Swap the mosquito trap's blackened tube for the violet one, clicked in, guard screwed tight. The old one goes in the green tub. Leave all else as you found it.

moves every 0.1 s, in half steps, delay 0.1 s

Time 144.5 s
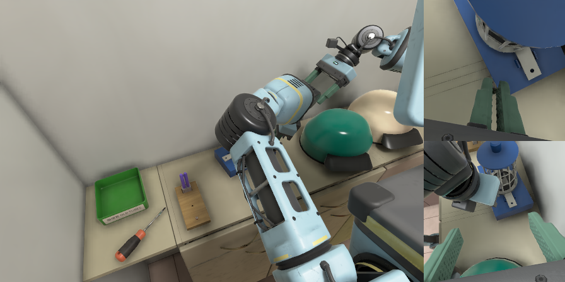C545 R574614409434571476466500594080e674590380 L546652387471596506516499599007e506575332

L455498419498484500500
L438498423498484500500
L429500425498484500500
L423500428498484500500e426484445
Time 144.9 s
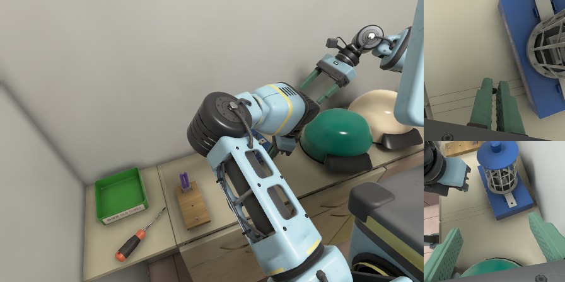C545 R574614409434571476466500594080e674590380 L535651370471596502504499600007e491570323

L421502428498486500500e427486439
L423500428500486500500e432490436
L423502426498484500500
L423500428498484500500
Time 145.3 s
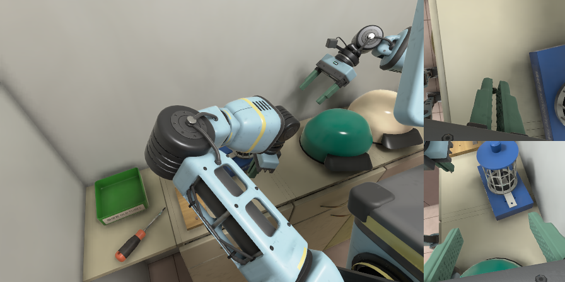C545 R574614409434571476466500594080e674590380 L520652356471596499494499600007e479568312

L422502432500484502500
L421504440500486502500
L422508456498486500500e446530426
Re500500500 L419514472498484500500e450552433
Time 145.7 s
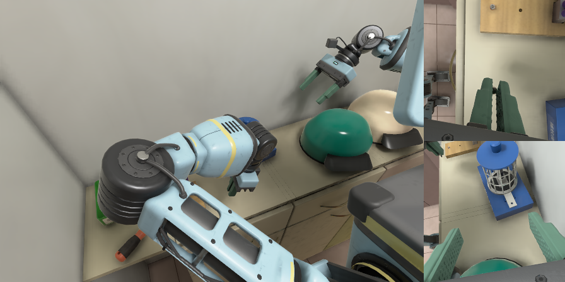C545 R574614409434571476466500594080e674590380 L503652341471596496483499598007e465570295

L416520492500484502500e462554447
L415524508500486502500
L419534521500486502500
L426540530500488502500e492538499
